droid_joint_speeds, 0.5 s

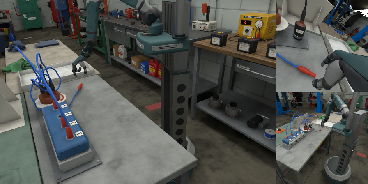R joints 10 47 121 -20 13, 545 -67 905, -3 15 -99, 93 -36 -9, 33, tips 15 14 124, 15 79 125, 6 44 74. Torso joints 767. Base. Camera 415 1296 1414, -17 -88 -45, -98 21 -5

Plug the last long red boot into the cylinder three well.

[0.03, 0.15, -0.11, -0.07, -0.25, 0.66, 0.000, 0.000, 0.000, 0.000, 0.000, 0.000, 0.000, 0.000, 0.000, 0.000, 0.000, 0.000, 0.000]
